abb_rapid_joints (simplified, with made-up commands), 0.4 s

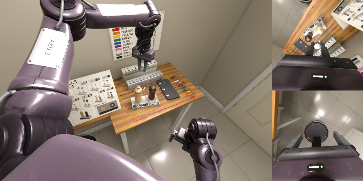R joints -3 2 -29 117 0 -114 29, 372 -58 165, 0 0 -100, 0 -100 0, 110. L joints 116 35 -125 71 -79 26 125, 587 305 330, 0 0 -100, -6 100 0, 23. Torso joints 868. Base. Head 33 49. Camera 122 43 755, 54 36 -76, 55 -84 0
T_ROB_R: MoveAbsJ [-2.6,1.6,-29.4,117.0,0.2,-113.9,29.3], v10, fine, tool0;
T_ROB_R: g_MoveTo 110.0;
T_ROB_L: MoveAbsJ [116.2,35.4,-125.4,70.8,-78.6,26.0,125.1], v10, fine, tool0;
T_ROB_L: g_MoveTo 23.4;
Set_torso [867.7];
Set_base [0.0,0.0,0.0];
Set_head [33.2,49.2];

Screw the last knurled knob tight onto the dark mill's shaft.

T_ROB_L: MoveAbsJ [114.5,34.1,-125.1,69.2,-77.6,25.9,125.6], v30, fine, tool0;
T_ROB_L: g_MoveTo 14.8;
